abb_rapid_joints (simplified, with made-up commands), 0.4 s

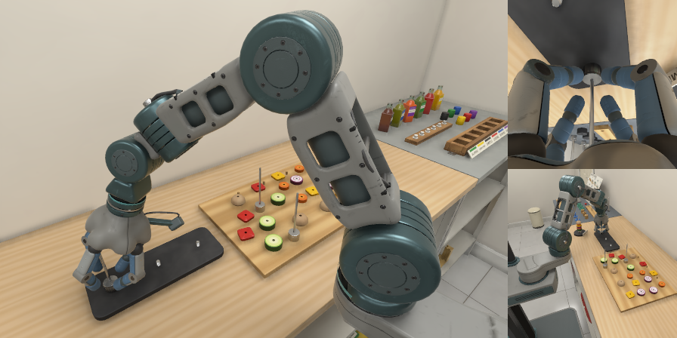R joints -11 -18 25 105 -17 31 -75, 582 334 57, 14 36 -92, -44 86 27, 38, tips 0 -29 157, 28 0 157, 0 29 158, -29 0 157. Torso joints 581. Base. Camera 115 343 516, 67 -53 -52, -62 -78 -1
MoveAbsJ [-11.4,-18.1,25.2,105.2,-16.7,30.5,-74.6], v10, fine, tool0;
g_MoveTo 38.4;
Set_thumb [0.0,-28.5,157.5];
Set_index [28.3,0.0,157.3];
Set_middle [0.0,28.9,157.7];
Set_ring [-28.6,0.0,157.2];
Set_torso [580.6];
Set_base [0.0,0.0,0.0];

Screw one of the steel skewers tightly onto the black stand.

MoveAbsJ [-11.0,-18.2,27.3,106.9,-16.8,26.1,-75.2], v50, fine, tool0;
g_MoveTo 38.3;
Set_thumb [0.0,-28.8,156.9];
Set_index [28.8,0.0,157.6];
Set_middle [0.0,29.5,156.9];
Set_ring [-28.9,0.0,157.1];
